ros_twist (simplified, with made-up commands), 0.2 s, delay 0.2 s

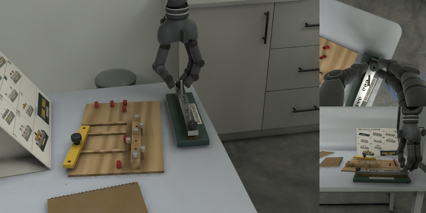R 741 -97 70, -1 0 -100, -78 -62 1, 21, tips 0 -22 176, 15 21 178, -15 21 178. Camera 504 907 553, 25 -84 -48, -96 -26 -3

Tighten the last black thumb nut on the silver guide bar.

twist: {linear: {x: -0.003, y: 0.005, z: 0.014}, angular: {x: -0.01, y: -0.02, z: 1.31}}
gripper: {position: 0.021}
thumb: {thumb_x: 0.000, thumb_y: 0.000, thumb_z: 0.000}
index: {index_x: 0.000, index_y: 0.000, index_z: 0.000}
middle: {middle_x: 0.000, middle_y: 0.000, middle_z: 0.000}
